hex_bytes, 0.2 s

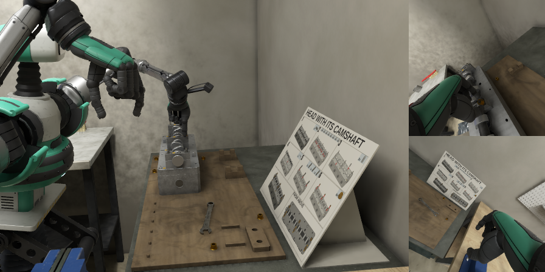R -160 126 681, 0 100 0, 100 0 7, 30, tips 15 16 125, 15 78 126, 6 44 74, -10 40 66, -22 39 59. L -84 329 1313, 0 100 5, 5 5 -100, 8, tips 15 -30 124, 15 -63 125, 6 -43 74, -10 -40 66, -22 -39 59. Base. Camera 1341, -1 26 97, 100 5 0

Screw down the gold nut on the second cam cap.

800800800800800800AEF80080080080080080080080080080080080080080080080380280A800800800FE67FF7DF800807829801800800800800800800800800800800800800
